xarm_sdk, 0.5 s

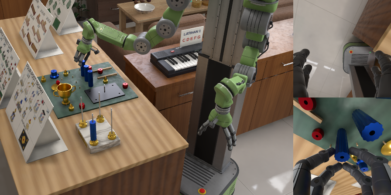R 275 -722 863, 10 -32 -94, 96 30 0, 26, tips 18 -21 146, 18 21 147, -18 7 147, -18 -7 147. L 383 251 908, 0 0 -100, 0 -100 0, 126, tips 18 74 147, 18 -74 147, -18 -74 147, -18 74 147. Base. Camera 1532 731 1956, -65 -49 -58, -63 78 4
right.set_servo_cartesian([275.2, -722.4, 863.4, -179.9, 19.8, 107.3])
right.set_gripper_position(175)
right.move_thumb(18.4, -20.7, 146.5)
right.move_index(18.4, 21.2, 146.7)
right.move_middle(-18.4, 7.0, 146.9)
right.move_ring(-18.4, -7.4, 146.9)
left.set_servo_cartesian([383.5, 251.0, 908.1, -179.9, 0.1, 0.0])
left.set_gripper_position(850)
left.move_thumb(18.4, 74.0, 146.6)
left.move_index(18.4, -74.1, 146.5)
left.move_middle(-18.4, -74.1, 146.5)
left.move_ring(-18.4, 74.1, 146.5)
base.move(0.0, 0.0, 0.0)

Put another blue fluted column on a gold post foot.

right.set_servo_cartesian([275.2, -722.2, 863.6, -179.9, 19.8, 107.3])
right.set_gripper_position(43)
right.move_thumb(18.4, -5.1, 141.3)
right.move_index(18.4, -0.3, 138.5)
right.move_middle(-18.4, -12.8, 136.5)
right.move_ring(-18.4, 12.4, 136.4)
left.set_servo_cartesian([383.4, 251.0, 908.2, -180.0, 0.1, 0.0])
